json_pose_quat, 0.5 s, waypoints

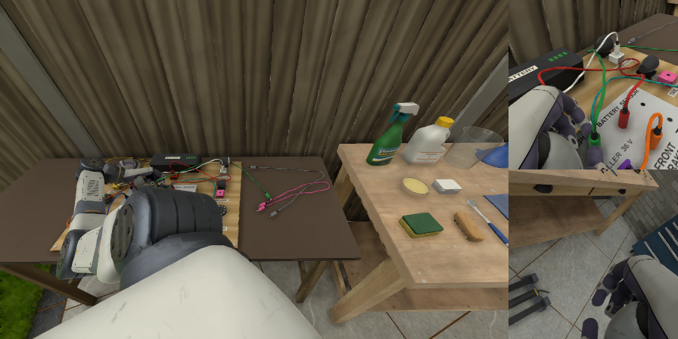R 392 -472 1091, 0 0 -100, 100 0 0, 6, tips 18 32 106, 18 62 108, 7 44 74, -10 40 66, -22 39 59. L 42 688 864, 34 -46 -82, -86 -51 -6, 1, tips 19 -35 107, 18 -58 108, 7 -45 63, -10 -43 56, -22 -42 51. Base. Head 58 43. Camera 93 69 1448, 38 62 -69, 85 -52 0
{"right": {"position": [0.392, -0.472, 1.091], "rotation": [0.001, -0.708, -0.707, 0.002], "gripper": 0.006, "thumb": [0.018, 0.032, 0.106], "index": [0.018, 0.062, 0.108], "middle": [0.007, 0.044, 0.074], "ring": [-0.010, 0.040, 0.066], "little": [-0.022, 0.039, 0.059]}, "left": {"position": [0.042, 0.688, 0.864], "rotation": [0.122, 0.824, -0.481, 0.275], "gripper": 0.001, "thumb": [0.019, -0.035, 0.107], "index": [0.018, -0.058, 0.108], "middle": [0.007, -0.045, 0.063], "ring": [-0.010, -0.043, 0.056], "little": [-0.022, -0.042, 0.051]}, "base": [0.000, 0.000, 0.000], "head": [1.020, 0.759]}

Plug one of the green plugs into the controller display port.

{"right": {"position": [0.392, -0.471, 1.092], "rotation": [0.001, -0.708, -0.707, 0.003], "gripper": 0.007, "thumb": [0.018, 0.031, 0.106], "index": [0.018, 0.062, 0.107]}, "left": {"position": [0.042, 0.687, 0.856], "rotation": [0.103, 0.840, -0.449, 0.285], "gripper": 0.000, "thumb": [0.021, -0.058, 0.092], "index": [0.023, -0.036, 0.092], "middle": [0.007, -0.044, 0.063], "ring": [-0.011, -0.043, 0.056], "little": [-0.021, -0.041, 0.051]}, "head": [1.018, 0.759]}
